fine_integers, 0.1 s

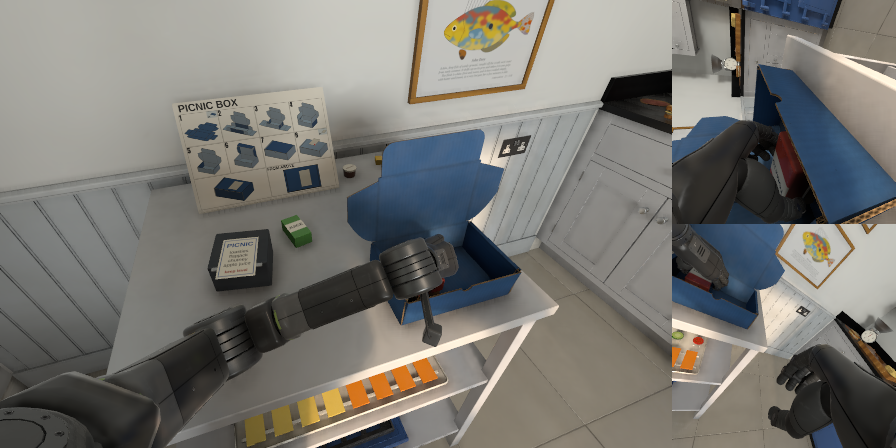R 416 -263 1002, 20 6 -98, 93 30 21, 29, tips 15 25 124, 21 69 125, 4 69 125, -12 69 122, -27 72 109. L 566 98 915, 48 46 -74, -69 72 0, 64, tips 15 -7 124, 21 -86 126, 4 -86 126, -12 -87 121, -28 -88 109. Base. Head 27 37. Camera 88 38 1399, 69 36 -63, 45 -89 -2
41606,-26259,100163,17701,24303,2563,2930,1467,2464,12446,2125,6892,12536,383,6896,12484,-1215,6938,12176,-2718,7201,10910,56610,9759,91457,-9091,22604,3497,6426,1506,-701,12440,2081,-8623,12558,377,-8631,12552,-1243,-8707,12140,-2753,-8841,10925,0,0,0,4691,6426

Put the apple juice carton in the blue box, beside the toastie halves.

41605,-26259,100158,17707,24309,2564,2947,1415,2514,12411,2117,6842,12555,380,6904,12485,-1213,6941,12173,-2725,7213,10911,56623,9755,92569,-9091,22605,3493,6433,1539,-625,12441,2075,-8573,12554,383,-8586,12554,-1242,-8721,12140,-2688,-8770,10930,7,-9,-2,4674,6435
